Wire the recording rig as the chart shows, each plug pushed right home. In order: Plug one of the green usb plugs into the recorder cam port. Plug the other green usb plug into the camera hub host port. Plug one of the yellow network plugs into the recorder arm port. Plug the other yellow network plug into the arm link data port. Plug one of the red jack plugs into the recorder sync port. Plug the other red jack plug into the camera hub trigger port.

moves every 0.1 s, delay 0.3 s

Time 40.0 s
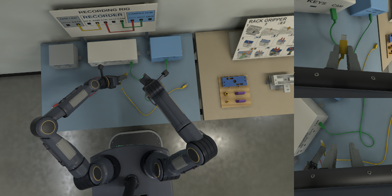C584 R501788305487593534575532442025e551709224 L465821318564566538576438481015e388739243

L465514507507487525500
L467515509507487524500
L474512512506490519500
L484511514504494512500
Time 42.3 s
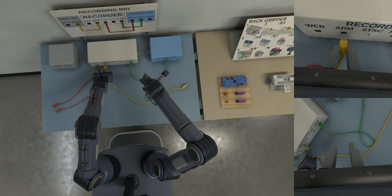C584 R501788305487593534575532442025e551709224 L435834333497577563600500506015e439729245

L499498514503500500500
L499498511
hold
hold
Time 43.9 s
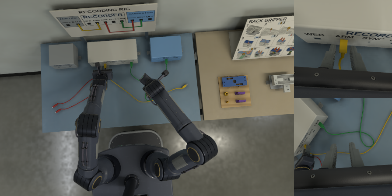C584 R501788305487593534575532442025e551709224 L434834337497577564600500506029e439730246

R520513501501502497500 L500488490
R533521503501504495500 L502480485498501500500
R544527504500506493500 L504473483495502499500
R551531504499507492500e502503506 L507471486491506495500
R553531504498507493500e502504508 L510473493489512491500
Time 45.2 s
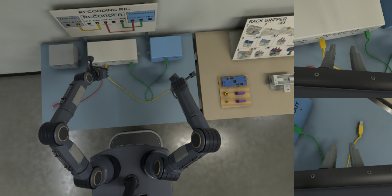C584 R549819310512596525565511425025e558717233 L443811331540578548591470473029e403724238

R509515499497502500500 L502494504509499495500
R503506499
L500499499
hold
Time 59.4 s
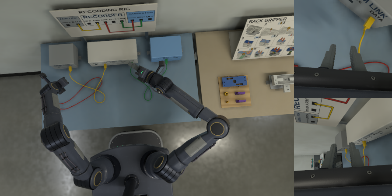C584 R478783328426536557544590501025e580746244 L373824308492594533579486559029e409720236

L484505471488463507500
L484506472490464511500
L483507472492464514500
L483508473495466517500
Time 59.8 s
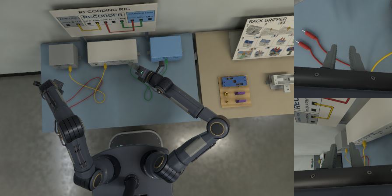C584 R478783328426536557544590501025e580746244 L366825296480598505536503593025e422725243

L484510474497467520500e530542522
L485513476499469523500e531549522
L486515478501472523500e527550518
L490513484502481518500
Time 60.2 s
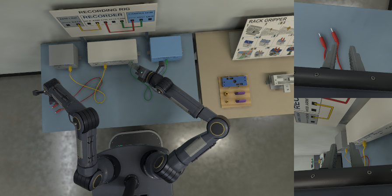C584 R478783328426536557544590501025e580746244 L359828284464591480482514597025e434737252

L494510490502488512500
L497505495
hold
L500500499500500500500
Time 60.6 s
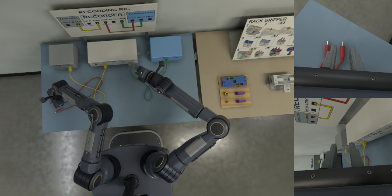C584 R478783328426536557544590501025e580746244 L354834276448578465446502584025e445756259

hold
L500500500
L501507501500499500500
L503515502499497500500
L502517501
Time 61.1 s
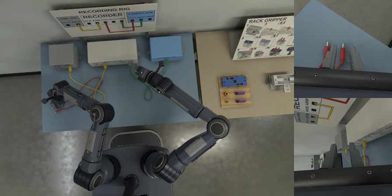C584 R478783328426536557544590501025e580746244 L354835276447577464443499582025e447759260

L500515500
L500508499
L500503499
hold
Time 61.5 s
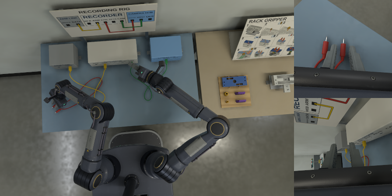C584 R478783328426536557544590501025e580746244 L354841277448576462441500581025e446764261

L500500499501500500475
hold
L500500500500500499500
L499500500
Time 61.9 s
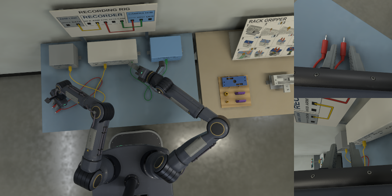C584 R478783327426536557544590501025e580746244 L354843277448576462441500581025e446765262

hold
hold
hold
hold
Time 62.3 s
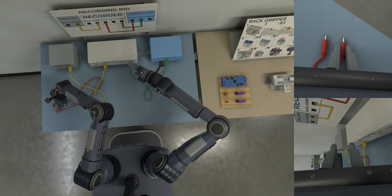C584 R478783328426536557544590501025e580746244 L354843277448577462441500581011e445765262

L502484500500504500500
L508470504500509500500
L522467511500520500500
L535471518500531501500
L545478522500535501500
L550485524500535500500
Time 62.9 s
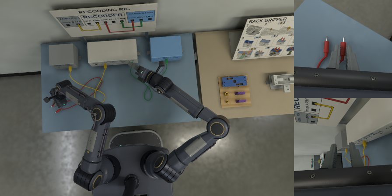C584 R478783328426536557544590501025e580746244 L357835278445577468450500587011e448759260

L551491525500534500500
L553494526500534499500
L553496525500532499500
L554498526500532500500
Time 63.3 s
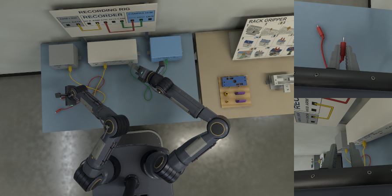C584 R478783328426536557544590501025e580746244 L377827288436576500501500600011e466745246

L554500526500532500500
L553501526500532499500
L554503526500532499500
L556504527500532499500
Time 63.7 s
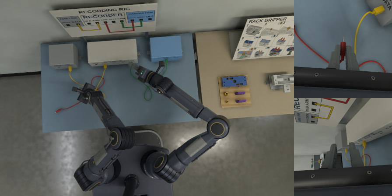C584 R478783327426536557544590501025e580746244 L401825300443576531549501587011e473736233

L554505527500532500500
L554507528501532499500
L551510529500532499500
L546512529500530499500
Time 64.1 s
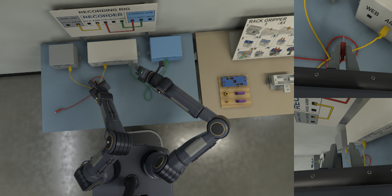C584 R478783328426536557544590501025e580746244 L426827312464577553584501555011e471729228

L532511525500521499500
L516510518500510499500
L505506510
hold
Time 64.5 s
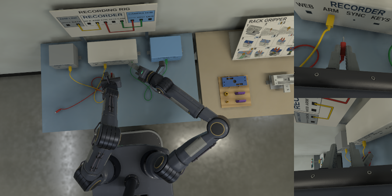C584 R478783328426536557544590501025e580746244 L447832324491577563599501513011e460727235

hold
hold
L499500499
hold
hold
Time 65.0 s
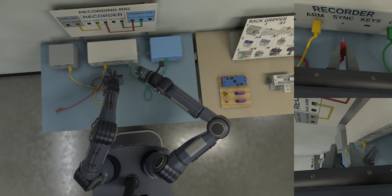C584 R478783327426536557544590501025e580746244 L450834328495577564600500507011e456729239

L498500499
hold
hold
hold
L498497506501501500500
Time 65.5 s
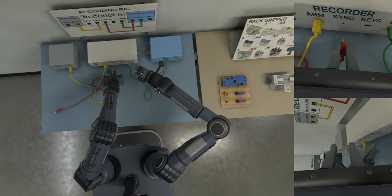C584 R478783328426536557544590501025e580746244 L450834328495577564600500508011e456729239

L496496513502502500500
L496497514
L497498512
L498499509
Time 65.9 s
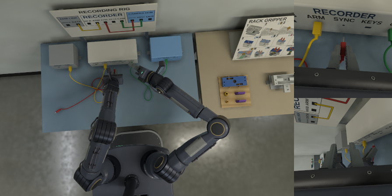C584 R478783327426536557544590501025e580746244 L449834330496576564600500507011e455730240

L498499509
L499498510
L499498511501500500500
L499498513503501500500
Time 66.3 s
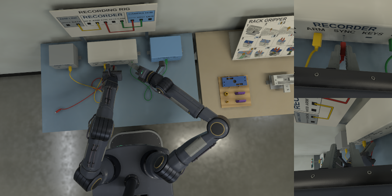C584 R478783328426536557544590501025e580746244 L448833335496576565600500506011e452731243

L499497513
L499497512
L499497509503500499500
hold
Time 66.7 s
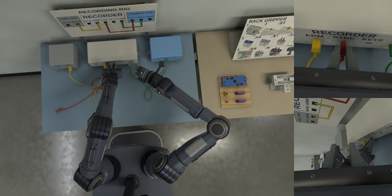C584 R478783327426536557544590501025e580746244 L448833339496576565600500505011e451733245

hold
L499498503502500500500
L500498498501500500500
L500499497
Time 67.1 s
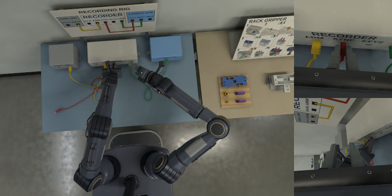C584 R478783327426536557544590501025e580746244 L448833339496576564600500506011e450734246

hold
hold
hold
L500498498500501500514
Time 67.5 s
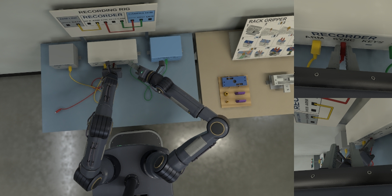C584 R478784328426536557544590501025e580746244 L448833339496576565600500506011e450733245

hold
L500499498500500500500
hold
hold
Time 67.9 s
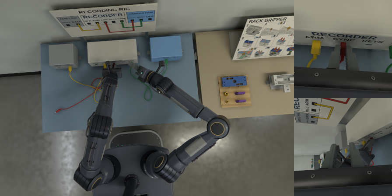C584 R478783328426536557544590501025e580746244 L448833339496576565600500506011e450733245

hold
R500499499 L499497497
R502498499 L499488489
R505496499 L498480480499499498500
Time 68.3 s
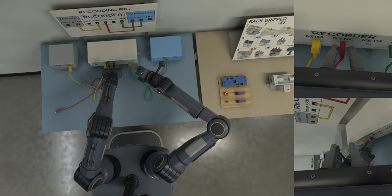C584 R478783327426536557544590501025e580746244 L448833339496576565600500506025e451733245

R508494499 L489480472493494490500
R510494500 L479484467486488481500
R510494501 L472490467481484477500
R512493501 L470493467478481476500
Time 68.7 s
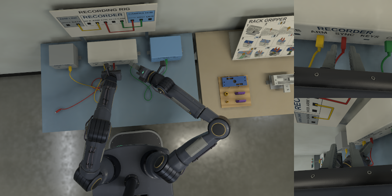C584 R480782328426536557544590501025e581747244 L448828333498577563600497507025e450728241

R515492500 L467495465475479477500
R515491500 L464497465474478480500
R515491501 L460499464473476484500
R516491501 L455501462471473488500
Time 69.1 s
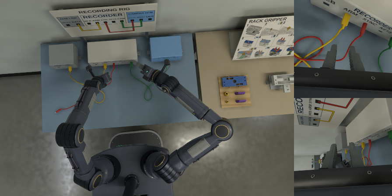C584 R485780328426536557544590501025e585751242 L436824319512591540589472537025e423719237

R516491501 L452502462471472495500
R515491500e507505494 L448503461471471501500
R515492500e506505495 L448504462474472508500
R515491501e506506495 L445506462477471514500
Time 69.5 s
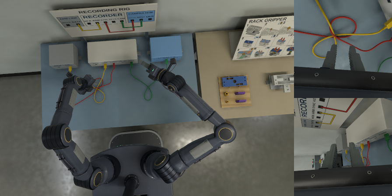C584 R493776329426536557544590501025e590755239 L418824303523597508561479577025e410720235

R516492501e506507495 L446507465481471521500
R516491500e505506496 L448508467484472525500
R516491501e505506496 L451509470489474529500
R514492501e504506497 L454509472494476531500
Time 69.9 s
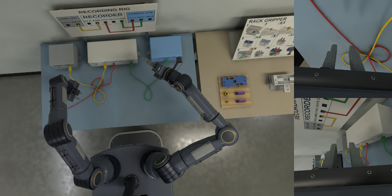C584 R499773329426536557544590501025e592757236 L395826288511597481523516596025e410722239

R514492500e504504496 L457510475498477533500
R513492500 L459510478501479533500
R510494500 L466511482504482532500
R509495500 L472511485505485529500
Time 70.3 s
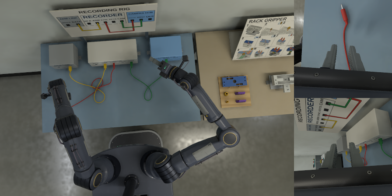C584 R506769330426536557544590501025e595760234 L374830275481592466475529592025e419726244

R507496500 L482507491505490520500
R504497499 L490505495503494512500
R501498499 L496502497501498505500
R500498499
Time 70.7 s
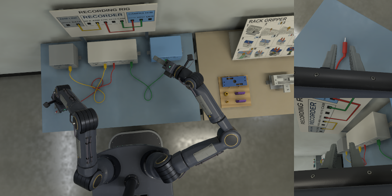C584 R511767331426536557544590501025e596761232 L361835269452579462444506582025e433736252

hold
hold
L499509500500501500500
L499517501500502500500
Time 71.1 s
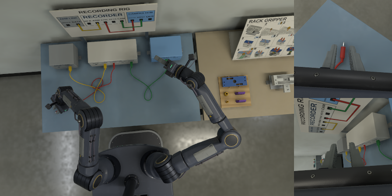C584 R512767331426536557544590501025e596761232 L360835268448577462441500581025e438740254

L500518501500502500500
L500515499
L499509499
hold
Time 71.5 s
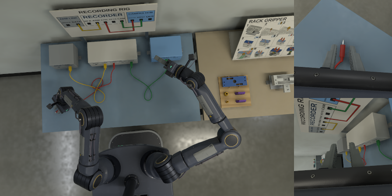C584 R512767331426536557544590501025e596761232 L359840268447577463442500582025e438742255

hold
L500500499501500500476
hold
hold
hold
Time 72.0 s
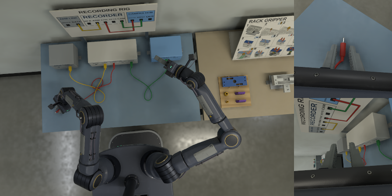C584 R512767331426536557544590501025e596761232 L359843268447577463443500582024e437745257

hold
hold
L499501500500500500500
hold
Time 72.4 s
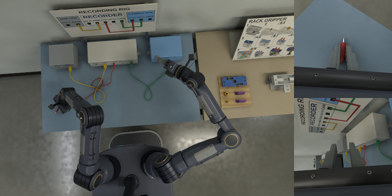C584 R512767331426536557544590501025e596761232 L360843268447577464443499582010e438745256

hold
hold
L505485501500504500500
L513471505500509500500
L529469510500517500500
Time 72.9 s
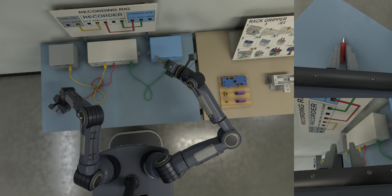C584 R512767331426536557544590501025e596761232 L360843268447576463443500582010e438745257

L543475516500523500500
L551482519500524500500
L555487521500524500500
L555491521500523500500
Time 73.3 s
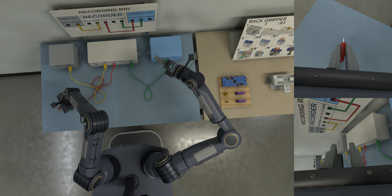C584 R512767331426536557544590501025e596761232 L366834271443577472455500589010e445737250

L556493521500523500500
L556495521500522500500
L556496521500521500500
L556497522500521500500
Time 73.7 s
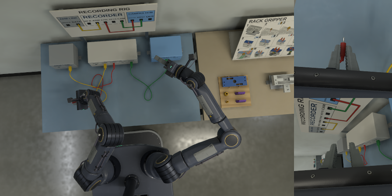C584 R512767331426536557544590501025e596761232 L390828280436576494490499600010e462730237

L558498522500521500500
L556499521500520499500
L557499521500521499500
L557499522500521500500
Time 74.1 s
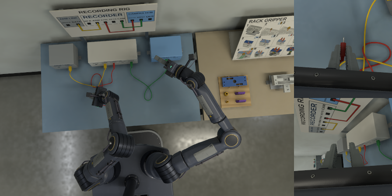C584 R512767331426536557544590501025e596761232 L419826291438576518527500596010e473729226

L557500522500520500500
L558501522500521499500
L559502522500521499500
L557502521501520500500
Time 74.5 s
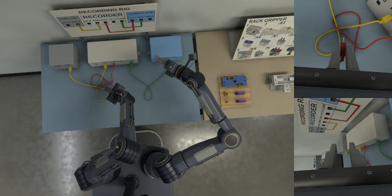C584 R512767331426536557544590501025e596761232 L444826301446576536556500583010e479730220

L559503522501521500500
L557503522500521499500
L557504523500521499500
L557504524500521499500
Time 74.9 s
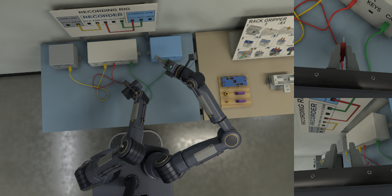C584 R512767331426536557544590501025e596761232 L471827310460576551579501562010e483734219

L556505524500521500500
L556508526500522500500
L551509526501521499500
L537510523501515499500
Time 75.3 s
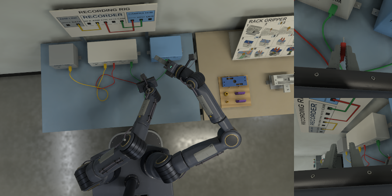C584 R512767331426536557544590501025e596761232 L496829321478577560594501534010e485739224

L522509518500508499500
L509505510
hold
hold
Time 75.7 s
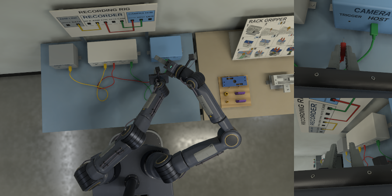C584 R512767331426536557544590501025e596761232 L516833331493577564600501509010e484750233

hold
hold
hold
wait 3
L497496506500501500500
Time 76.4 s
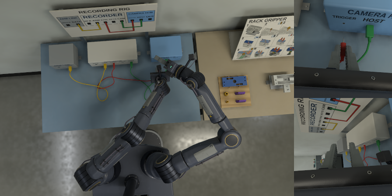C584 R512767331426536557544590501025e596761232 L517834333495577564600500508010e483753236

L495495513499501500500
L496497514
L497498512
L499498510
L498499510
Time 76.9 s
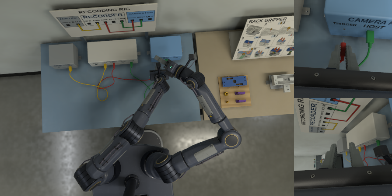C584 R512767331426536557544590501025e596761232 L516833337495577563600501507010e482754238

L498499511501500499500
L497498511
L496498513502500500500
L496497513503500500500
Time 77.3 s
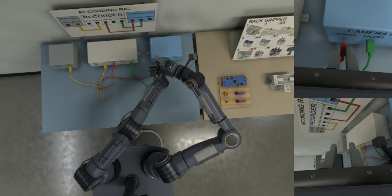C584 R512767331426536557544590501025e596761232 L516833341495577563600500507010e479759242

L496497512
hold
hold
L498498503502500500500
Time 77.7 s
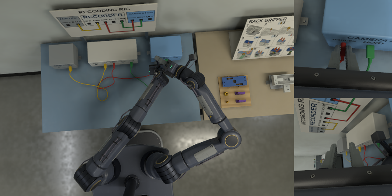C584 R512766330426536557544590501025e596761232 L516833344496578563600500507010e478763245

L499498498
L499498497501500500500
hold
L499498498
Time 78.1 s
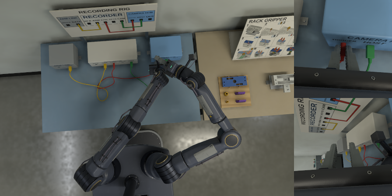C584 R512767331426536557544590501025e596761232 L516833344496578563600500507010e478763245

hold
R501499498500500500525 L499498498500500500515
R515499494
R531499488 L499497497
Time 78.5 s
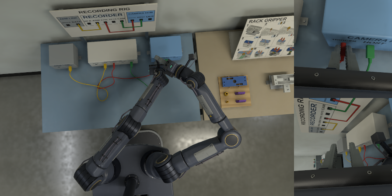C584 R512767331426536557544590501025e596761232 L516833344496577563600500507010e478762244

R545499484 L500491491
R552499483e516527477 L500483484
R554499482e514530478 L501477475
R554500482e511530481 L501474467500500500525
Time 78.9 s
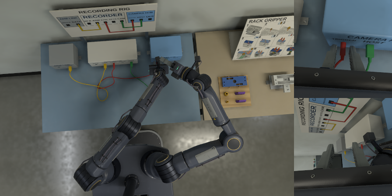C584 R522767327426536557544590501045e599764228 L516833343496578563600500507025e478761244

R541500485 L502473463
R528500490 L502473462
R513499495 L501479470
L500485479
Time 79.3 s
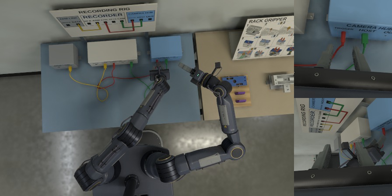C584 R545767320426535558544590501050e606775217 L517823332496577563600500507047e480748236

L500493489
hold
hold
hold
